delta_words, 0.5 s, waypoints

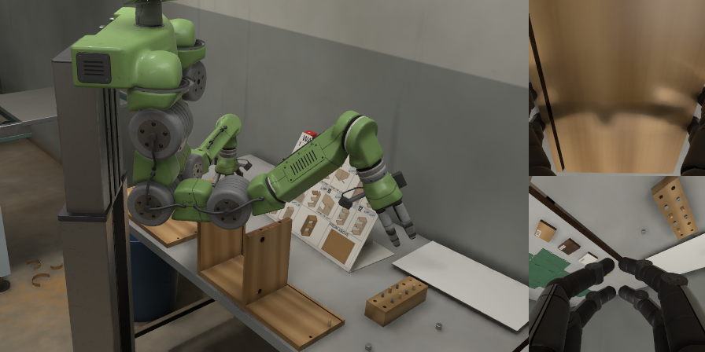R 325 607 1076, 49 87 -7, -2 9 100, 3, tips 18 -10 147, 18 10 147, -18 9 147, -18 -9 147. L -88 903 1842, 0 100 0, -41 0 -91, 126, tips 18 85 139, 18 -85 139, -18 -86 139, -18 86 138. Base. Camera 909, 2 41 91, 100 -5 0

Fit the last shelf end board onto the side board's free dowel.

R near 1 L left 31 up 2 near 50 ccw 6t500490505i500518508m500518508r500481508
